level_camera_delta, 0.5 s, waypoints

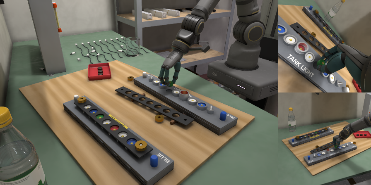R 104 336 704, -1 100 0, -82 0 -57, 17, tips 13 22 104, 18 52 105, 3 52 105. Base. Camera 411, -1 47 88, 100 3 0

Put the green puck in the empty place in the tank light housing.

R500522498500500500485t501515496i499491497m500495498
